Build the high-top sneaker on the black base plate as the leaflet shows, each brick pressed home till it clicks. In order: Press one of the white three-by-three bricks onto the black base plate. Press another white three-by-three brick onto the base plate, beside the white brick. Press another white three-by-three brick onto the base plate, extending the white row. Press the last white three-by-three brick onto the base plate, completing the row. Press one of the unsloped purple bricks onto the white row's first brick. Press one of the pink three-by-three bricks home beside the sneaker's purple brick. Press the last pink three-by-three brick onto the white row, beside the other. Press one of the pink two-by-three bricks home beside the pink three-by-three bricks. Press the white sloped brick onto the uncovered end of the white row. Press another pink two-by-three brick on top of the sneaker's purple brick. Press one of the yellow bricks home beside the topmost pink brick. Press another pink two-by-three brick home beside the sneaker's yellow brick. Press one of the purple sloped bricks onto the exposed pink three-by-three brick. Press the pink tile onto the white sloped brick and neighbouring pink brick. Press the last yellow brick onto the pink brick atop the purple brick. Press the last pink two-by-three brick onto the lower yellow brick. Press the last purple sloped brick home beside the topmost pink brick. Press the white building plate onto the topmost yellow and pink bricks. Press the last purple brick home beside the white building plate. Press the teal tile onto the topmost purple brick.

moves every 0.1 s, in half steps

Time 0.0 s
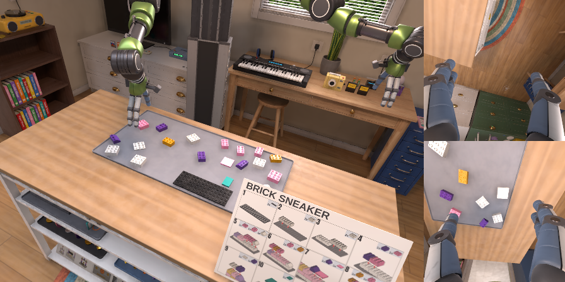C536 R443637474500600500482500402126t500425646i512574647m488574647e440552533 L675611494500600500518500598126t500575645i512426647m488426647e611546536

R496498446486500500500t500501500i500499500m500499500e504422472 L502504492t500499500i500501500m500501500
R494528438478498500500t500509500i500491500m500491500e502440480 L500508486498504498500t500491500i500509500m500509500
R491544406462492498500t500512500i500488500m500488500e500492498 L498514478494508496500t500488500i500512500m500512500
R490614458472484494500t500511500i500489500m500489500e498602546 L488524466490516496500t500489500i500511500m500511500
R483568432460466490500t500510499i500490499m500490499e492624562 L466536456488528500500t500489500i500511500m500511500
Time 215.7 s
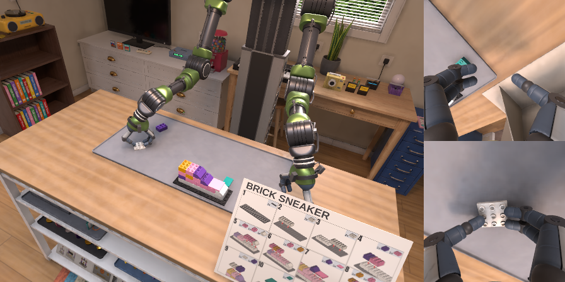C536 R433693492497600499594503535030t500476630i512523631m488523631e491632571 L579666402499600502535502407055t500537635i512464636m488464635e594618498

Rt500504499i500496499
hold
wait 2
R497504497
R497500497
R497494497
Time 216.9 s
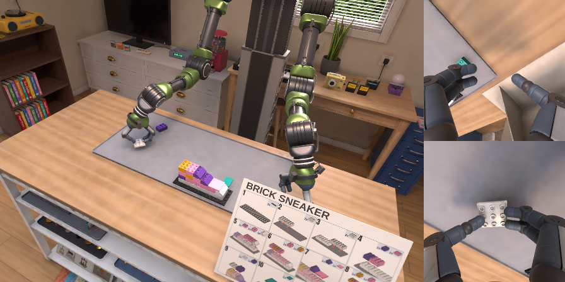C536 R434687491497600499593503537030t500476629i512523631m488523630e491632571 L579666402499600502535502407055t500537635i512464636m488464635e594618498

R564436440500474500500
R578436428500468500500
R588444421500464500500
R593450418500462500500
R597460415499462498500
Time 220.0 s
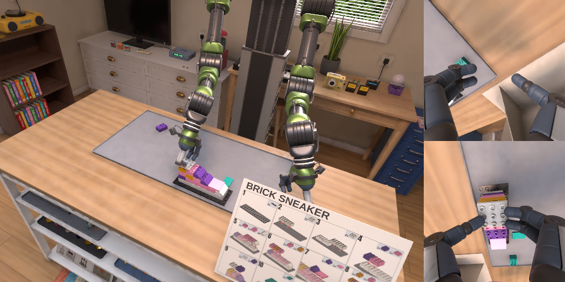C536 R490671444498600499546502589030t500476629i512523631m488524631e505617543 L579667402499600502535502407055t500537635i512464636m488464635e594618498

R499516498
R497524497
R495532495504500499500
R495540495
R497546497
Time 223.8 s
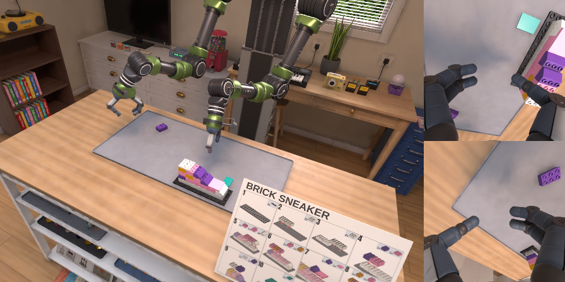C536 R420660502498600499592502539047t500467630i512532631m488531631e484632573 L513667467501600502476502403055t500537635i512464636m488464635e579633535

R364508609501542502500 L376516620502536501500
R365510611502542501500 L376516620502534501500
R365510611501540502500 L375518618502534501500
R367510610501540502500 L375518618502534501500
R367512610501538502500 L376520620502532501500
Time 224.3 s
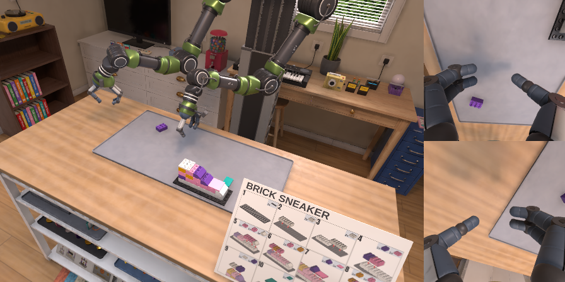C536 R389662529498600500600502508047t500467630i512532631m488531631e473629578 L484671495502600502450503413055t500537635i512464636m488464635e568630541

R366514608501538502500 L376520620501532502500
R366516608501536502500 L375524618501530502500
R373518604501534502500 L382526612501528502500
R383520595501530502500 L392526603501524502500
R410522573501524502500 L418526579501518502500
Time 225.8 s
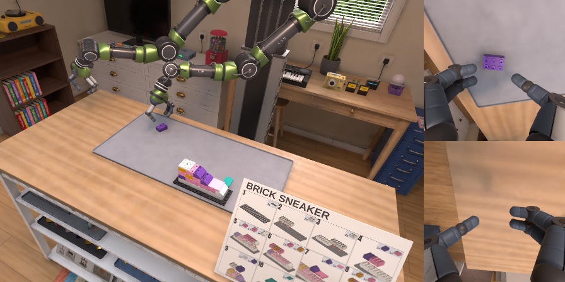C536 R354667558497600500597503475047t500467630i512532631m488531631e451617583 L451678527502600501429502429055t500537635i512464636m488464635e547617549

L504552499
L502560499499502502500
L499562498
L499558498
L498544499
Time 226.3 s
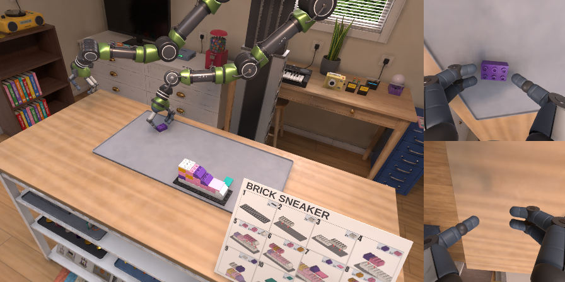C536 R354667558497600501597503475047t500467630i512532631m488531631e451617583 L452689527501600500428501430055t500537635i512464636m488464635e547617549

L498532499
hold
L499512496
hold
hold
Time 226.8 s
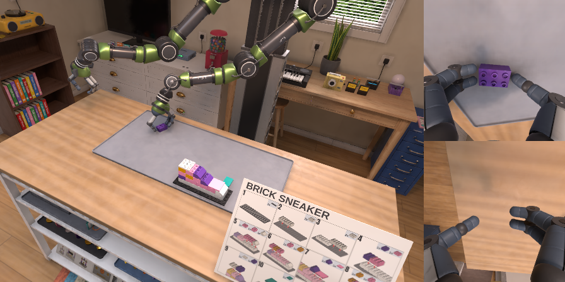C536 R354667558497600500597503475047t500467630i512532631m488531631e451617583 L452693528500600500428501430055t500537635i512464636m488464635e546616549

hold
Lt500496495i500504495m500504495
Lt500488495i500512495m500512495
Lm500512496
Lt500499500i500500499m500500499
Lt500494497i500503499m500503499
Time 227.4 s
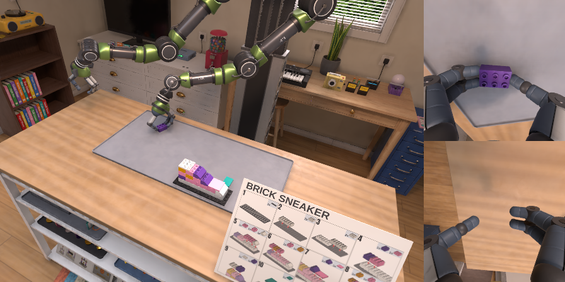C536 R354667558497600501597503475047t500467630i512532631m488531631e451617583 L452693527500600500428501430043t500532631i512471632m488471632e546616549

Lt500486493i500508497m500508497
Lt500483492i500512496m500512496
Lt500485494
L499500496t500484492i500515494m500515494
L502488491t500483492i500516493m500516493
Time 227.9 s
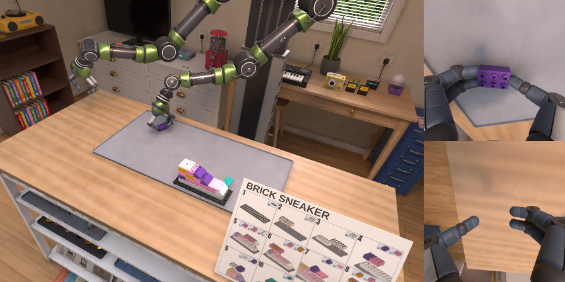C536 R354667558497600500597503475047t500467630i512532631m488531631e451617583 L452693527500600500428501430041t500529629i512470632m488470631e546616549

L507470481500498500500
L522450452500496500500
L538436421500492500500
L557432386500488500500
L568436365500486500500
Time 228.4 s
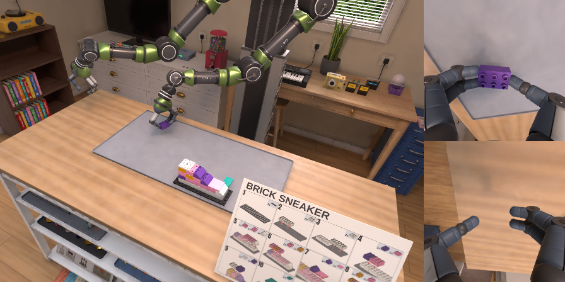C536 R354667558497600500597503475047t500467630i512532631m488531631e451617583 L457682517500600500431500428041t500529629i512470631m488470631e552621546

L575444352502484499500
L578452347502484499500
L578458347499482498500
L579462345499482498500
L578466343499482498500
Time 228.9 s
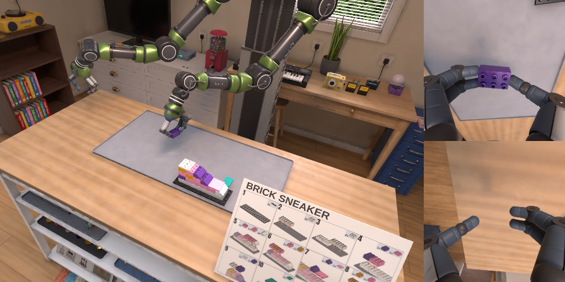C536 R354667558497600501597503475047t500467630i512532631m488531631e451617583 L472672489500600501439500421041t500529629i512470631m488470631e560624535

L580470342500482500500
L580474342500484500500
L580480342500484500500
L576484348499486498500
L571494360499486498500
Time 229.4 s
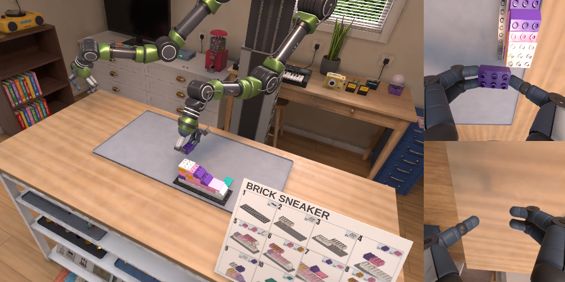C536 R354667558497600500597503475047t500467630i512532631m488531631e451617583 L490665454500600501450501413041t500529629i512470631m488470631e564620521

L555502391498490499500
L539512423498492501500
L519522457
L507524479
L502524491
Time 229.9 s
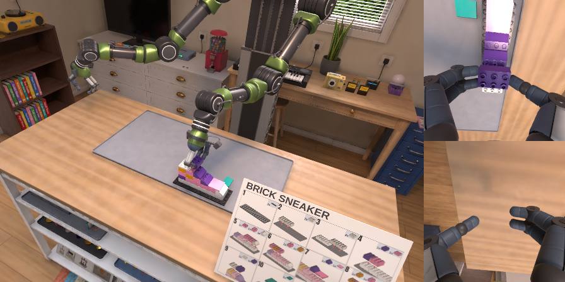C536 R354667558497600501597503475047t500467630i512532631m488531631e451617583 L498666439500600501455501411041t500529629i512470631m488470631e565616513

L498518494
L498514494
hold
hold
hold
L501510496504500499500
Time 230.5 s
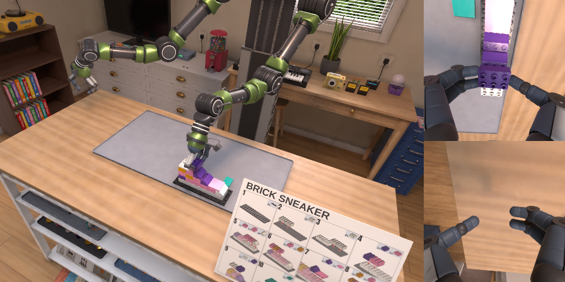C536 R354667558497600501597503475047t500467630i512532631m488531631e451617583 L498669439500600500455500411041t500529629i512470631m488470631e565616513

L501516496
L500518494506500498500
L500518494t500484493
L498516494
L499514496
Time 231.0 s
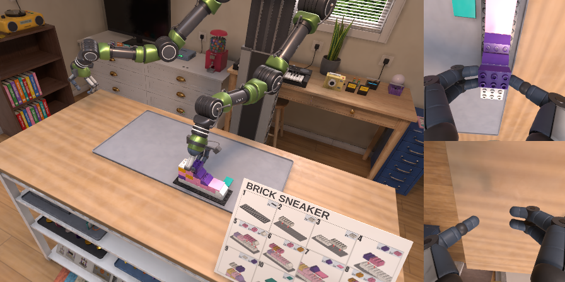C536 R354667558497600501597503475047t500467630i512532631m488531631e451617583 L499671439501600503455503411041t500529629i512470631m488471631e565615512

L497512497
L497512497
L498514499
L498516499
L498520494
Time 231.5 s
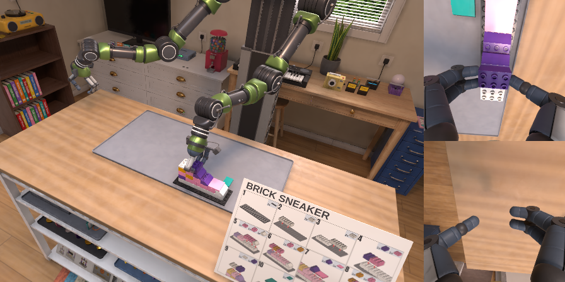C536 R354667558497600500597503475047t500467630i512532631m488531631e451617583 L498672439501600503455503411041t500529629i512471630m488471630e564615512

L498526492504500499500
L498532492
L500536494
L501534496500500500500
L501528496498500501500t500483492i500515496m500515496
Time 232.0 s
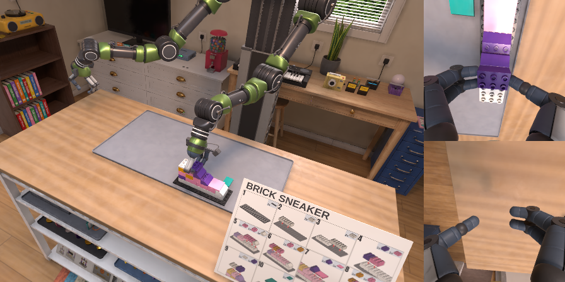C536 R354667559497600500597503475047t500467630i512532631m488531631e451616583 L498673439501600503455503411041t500528628i512470630m488470630e564614511

L501518498
L501506496
L501504496
hold
hold
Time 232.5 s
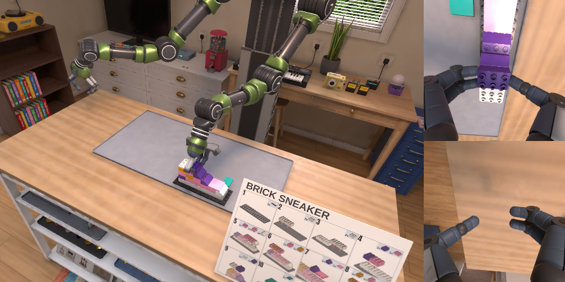C536 R354667558497600501597503475047t500467630i512532631m488531631e451617583 L498673439501600503455503411041t500528628i512470630m488470630e565615512

hold
Lt500491497i500508498m500508498
L499504496t500499500i500501500m500501500
Lt500501500i500499500m500499500
L499502496i500498500m500498500
L498500494t500500499i500499500m500499500
L499496496
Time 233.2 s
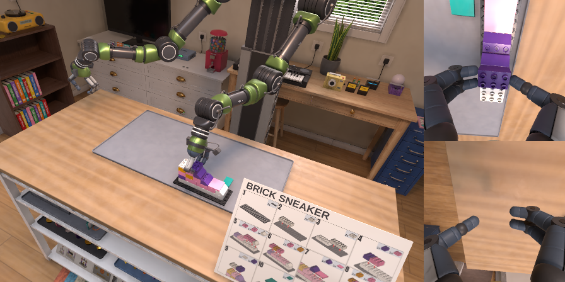C536 R354667558497600501597503475047t500467630i512532631m488531631e451617583 L498672439501600503455503411046t500531629i512468631m488468630e565616512

L501486496500492500500t500499499
L505476496498480501500
L512470497497454503500
L518472499495428505500t500501500i500501500m500501500
L523480500494404508500t500502501
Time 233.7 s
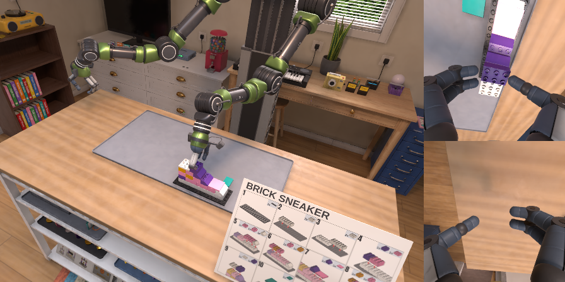C536 R354667558497600500597503475047t500467630i512532631m488531631e451617583 L500668439500600502469501405045t500530628i512468631m488468631e565617514

L525488501493390512500
L525494501492384517500t500502501
L527500501491382519500t500501501
L527504501492382523500
L529508500492382529500
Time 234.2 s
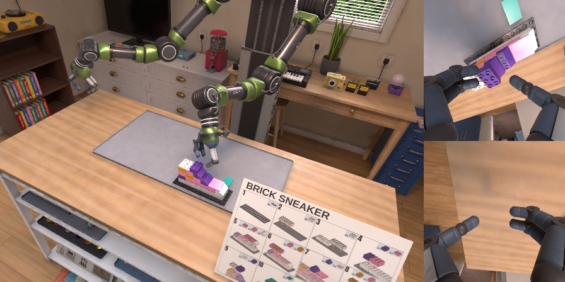C536 R354667558497600501597503475047t500467630i512532631m488531631e451617583 L505665440490599492546498411047t500532629i512468631m488469631e564618516

L530510502493384533500
L530512502494386539500
L530514502496390545500
L529514500498392551500
L530518502501394554500
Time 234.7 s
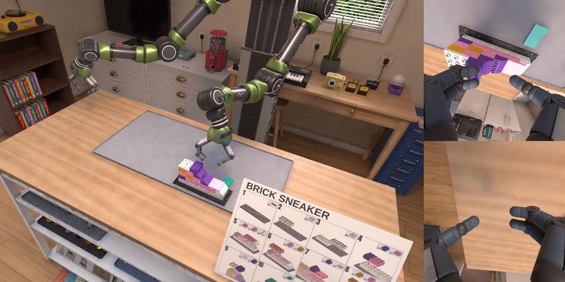C536 R354667558497600500597503475047t500467630i512532631m488531631e451617583 L511666441475593471596520480047t500533629i512468631m488469631e568621518

L530518502504396559500
L530520502509398562500
L530520502513400563500
L529520500524400562500
L529522500535402557500
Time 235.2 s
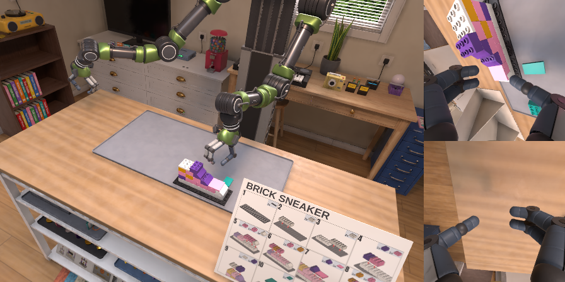C536 R354667558497600500597503475047t500467630i512532631m488531631e451617583 L517669442465581454567556548047t500533629i512468631m488469631e578628522

L529522498545402550500
L529524498554402543500
L527524499559402533500
L526524497563402526500
L524524497563400518500
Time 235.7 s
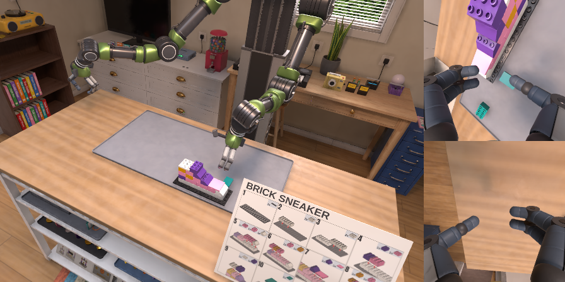C536 R354667558497600500597503475047t500467630i512532631m488531631e451617583 L523673443472588461499540591047t500532629i512468631m488469631e584628518

L524526497562398514500
L524528497558396507500
L524532497557394503500
L524536497551398498500
L520536497544406494500
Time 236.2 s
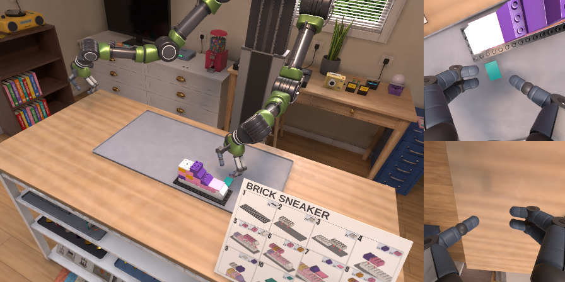C536 R354667558497600500597503475047t500467630i512532631m488531631e451617583 L528679443488598485431503573047t500532629i512468631m488469631e586626512

L515536496537428490500
L509530495528454488500
L505522495516476491500
L501514496
hold
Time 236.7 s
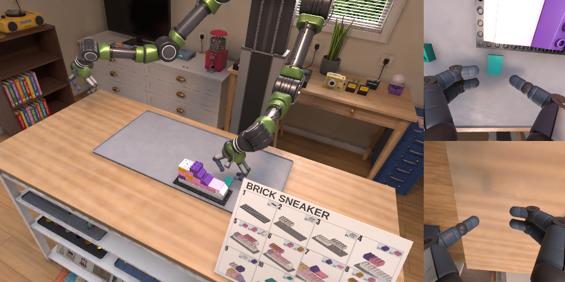C536 R354667558497600501597503475047t500467630i512532631m488531631e451617583 L531683444497600501411497545047t500532629i512468631m488469631e585624509

hold
hold
hold
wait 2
L500506494
L502506493502500499500
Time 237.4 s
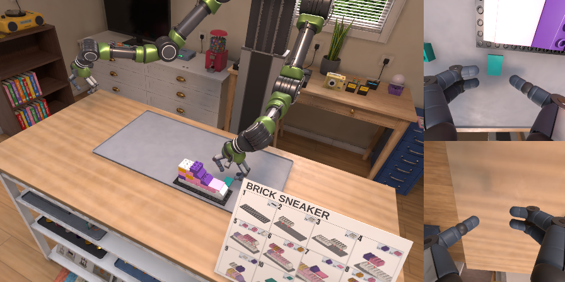C536 R354667558497600501597503475047t500467630i512532631m488531631e451617583 L531684444497600501411497545047t500532629i512468631m488469631e585624510

hold
hold
hold
L499516496t500496500i500504500m500504500
L499526496t500495500i500505500m500505500
L497538497i500505500m500505500
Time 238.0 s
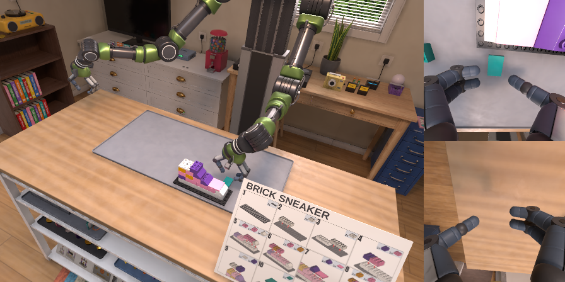C536 R354667558497600500597503475047t500467630i512532631m488531631e451617583 L531685444498600502411497545042t500530629i512471631m488471631e585623509

L497544497500502500500t500499500i500501500m500501500
L499546496t500493497i500505498m500505498
L498542494t500497499i500502499m500502499
L498534494t500493497i500505498m500505498
L498524494t500500501i500501501m500501501
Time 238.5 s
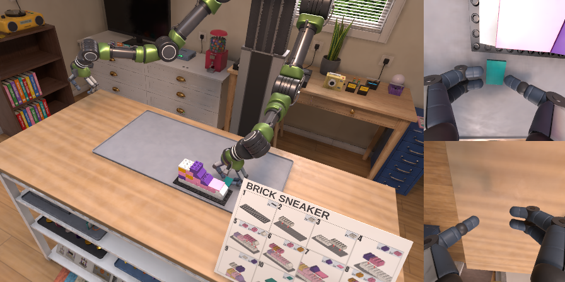C536 R354667558497600501597503475047t500467630i512532631m488531631e451617583 L531692444498600502411497545031t500524628i512476629m488476629e584622508

L498516494t500502502i500499501m500499501
hold
hold
hold
Lt500496500i500504500m500504500
Lt500489500i500511500m500511500
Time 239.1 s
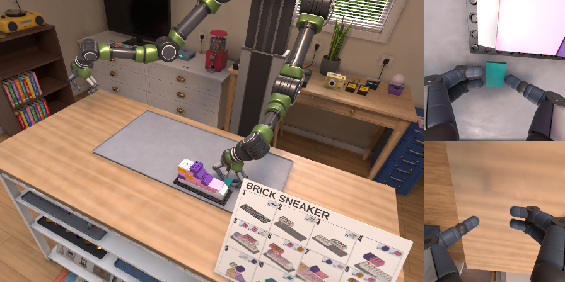C536 R354667558497600501597503475047t500467630i512532631m488531631e451617583 L531694444498600501411497545030t500524630i512476630m488476630e584622508

Lt500498499i500501500m500501500
Lt500498500i500502500m500502500
Lt500499500i500501500m500501500
Lt500496499i500504499m500503499
Lt500497500i500503500m500503500
Li500500501m500500501
Lt500498499i500502500m500501500
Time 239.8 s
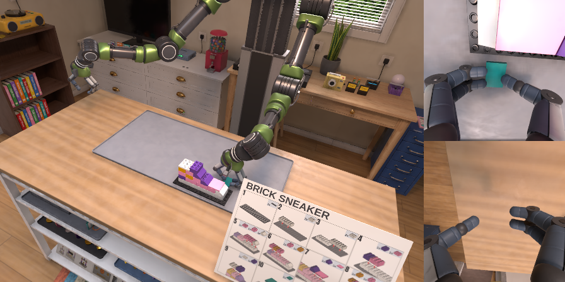C536 R354667558497600500597503475047t500467630i512532631m488531631e451617583 L531694444498600501411497545021t500519629i512481631m488481631e584622508

Lt500497498i500503499m500503499
L500508494i500503498
Lt500496498
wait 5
L499506498
L501506502
L503506512
L505506519
L508506527
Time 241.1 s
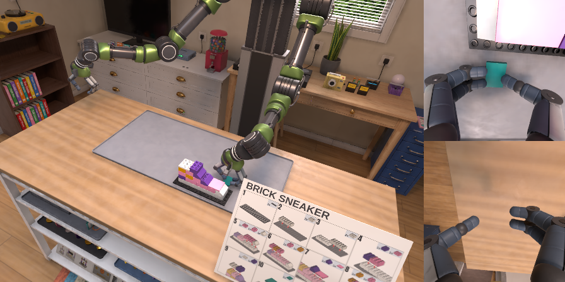C536 R354667558497600501597503475047t500467630i512532631m488531631e451617583 L531694446498600501411497545021t500519629i512481631m488481631e585624510

L509506531
L509506531500500500500
L507506525
L505506517
L503506510
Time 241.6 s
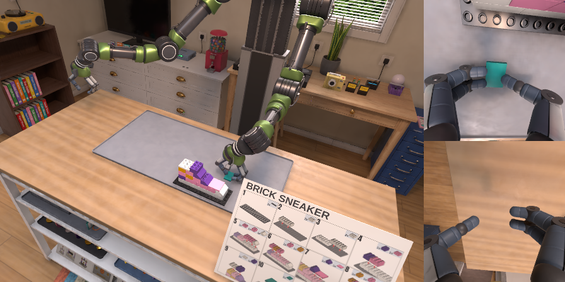C536 R354667558497600500597503475047t500467630i512532631m488531631e451617583 L533694452498600501411497545021t500519629i512481631m488481631e588629517

hold
hold
hold
L499504496
L499500496
L499492496
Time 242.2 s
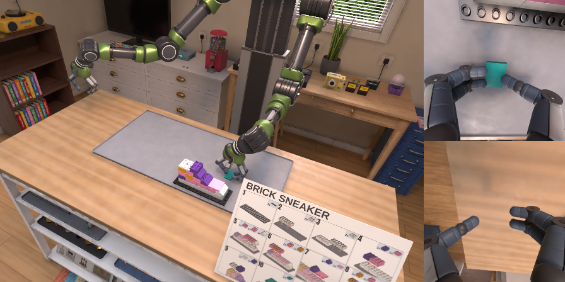C536 R354667558497600501597503475047t500467630i512532631m488531631e451617583 L533693453498600501411497545021t500519629i512481631m488481631e588629518

L499484496
L499476496
L496464495
L487436489
L470410483
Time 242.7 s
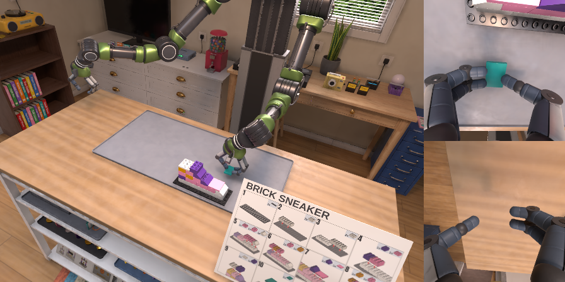C536 R354667558497600501597503475047t500467630i512532631m488531631e451617583 L532684453498600501411497545021t500519629i512481631m488481631e588630518

L446394471
L423392461
L402402453
L387418446
L380440444
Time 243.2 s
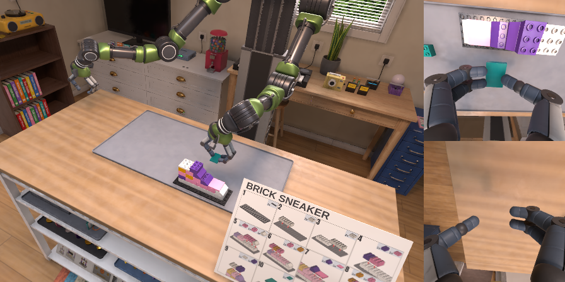C536 R354667558497600501597503475047t500467630i512532631m488531631e451617583 L514663445498600501411498545021t500519629i512481631m488481631e578619507

L382462444
L407488456
L436510466
L465524479
L483530484t500496499i500503499m500504498
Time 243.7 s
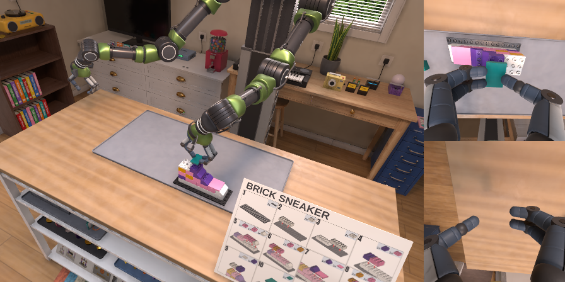C536 R354667558497600501597503475047t500467630i512532631m488531631e451617583 L499662439498600502411498545021t500519629i512481631m488481631e565602497

L493526490
L497520490
L498514492
hold
L496508493
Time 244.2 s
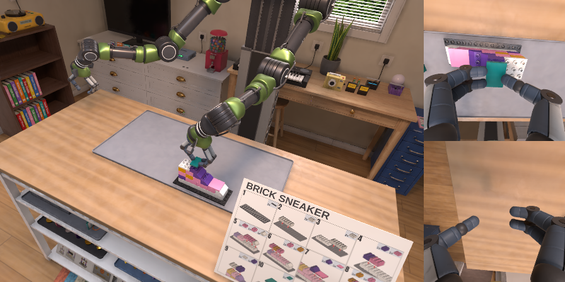C536 R354667558497600500597503475047t500467630i512532631m488531631e451617583 L498664438498600501411497545021t500519630i512481631m488481631e565601496

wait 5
L498504492
hold
hold
hold
L498512494501500502500
L499518496
L499522496
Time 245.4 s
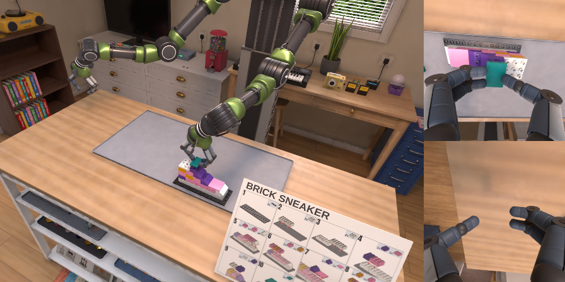C536 R354667558497600501597503475047t500467630i512532631m488531631e451617583 L499665439497600501411497545021t500519630i512481631m488481631e565602497

L498520494501500502500
L498518492
L498514492
L498514492
L498514492
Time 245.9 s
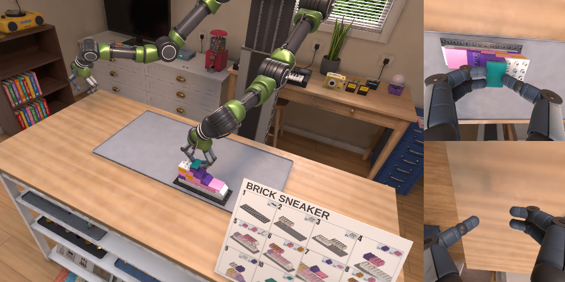C536 R354667558497600501597503475047t500467630i512532631m488531631e451617583 L499667439496600501411496545021t500519630i512481631m488481631e565602497

L498516492
L500518494
L495524491499500498500
L493532490499500496500
L493540490
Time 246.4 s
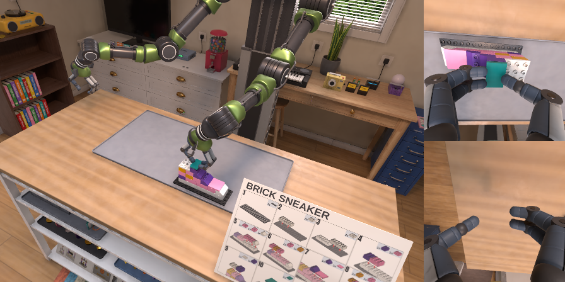C536 R354667559497600500597503475047t500467630i512532631m488531631e451617583 L499668439497600501411497545021t500519629i512481630m488481630e565601496

L495544491
L497542490502500501500
L499538490
L499524490
L500510492
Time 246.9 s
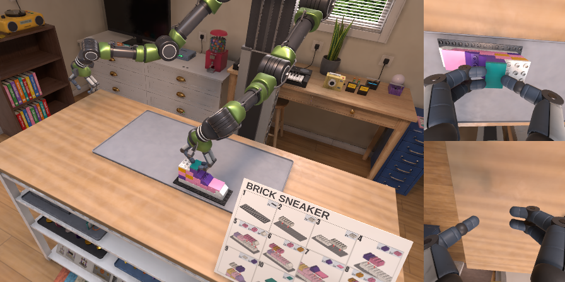C536 R354667559497600500597503475047t500467630i512532631m488531631e451616583 L498669439495600501411496545021t500519628i512480630m488480629e564599495

L500506492
hold
L498508492
hold
hold
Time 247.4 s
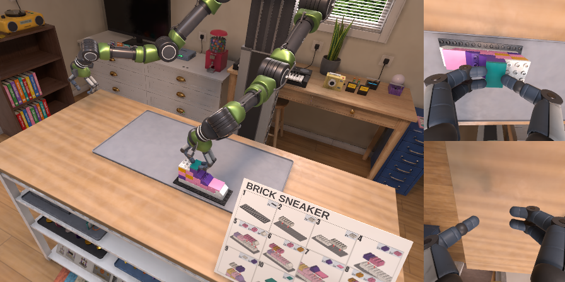C536 R354667558497600501597503475047t500467630i512532631m488531631e451617583 L498668439496600501411496545021t500519629i512481631m488481630e565601496

hold
Lt500498499i500502499m500502499
L498506492t500500499i500501500m500501500
Lt500502500i500498500m500498500
L498502492t500503500i500497500m500497500
L498500492t500504500i500495500m500495500
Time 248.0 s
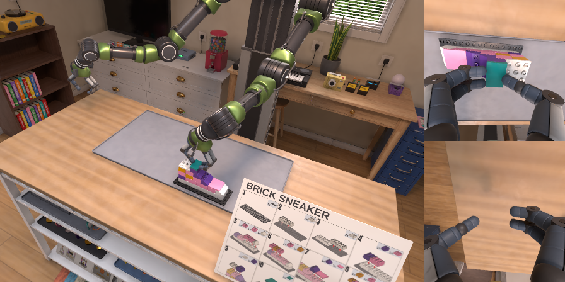C536 R354667558497600501597503475047t500467630i512532631m488531631e451617583 L499668439496600501411496545024t500521629i512479631m488479631e565602496

L498496492t500509500i500492500m500492500
L503486495t500511500i500490500m500490500
L514474498500496500500
L543460507500490500500
L577450516502482499500
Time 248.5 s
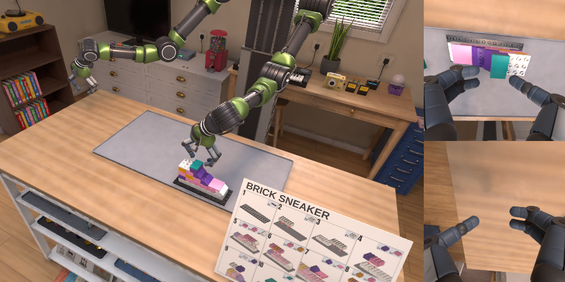C536 R354667558497600501597503475047t500467630i512532631m488531631e451617583 L503662440496600501409496542046t500532629i512469631m488469631e568606499

L613452524501476498500
L635460531501470498500
L647472534501466498500
L651480535501464498500
L651486535501462498500
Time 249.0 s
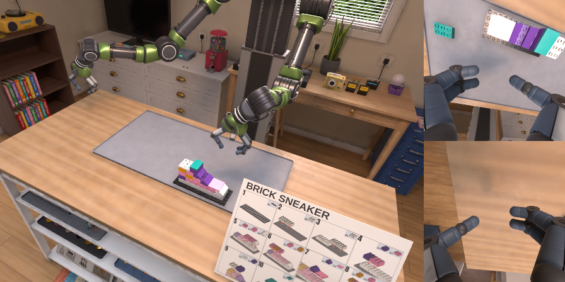C536 R354667558497600500597503475047t500467630i512532631m488531631e451617583 L528654446497600500403497524047t500532629i512468631m488468631e585625512

L651492535501460496500
L653496536501458496500
L653500536503456495500
L653504536503454497500
L651508535503454497500
